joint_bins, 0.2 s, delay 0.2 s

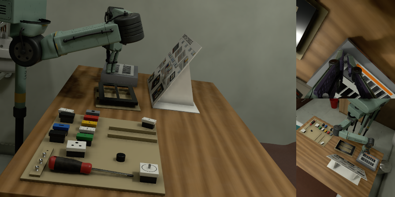R joints -10 109 -83 112 -70 90 63, 384 415 68, 0 0 -100, -87 50 0, 7. Torso joints 583. Base. Camera 939 -1144 454, -21 93 -29, 96 26 14

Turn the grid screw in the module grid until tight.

127 127 128 127 127 128 210 0 129 128 128 128
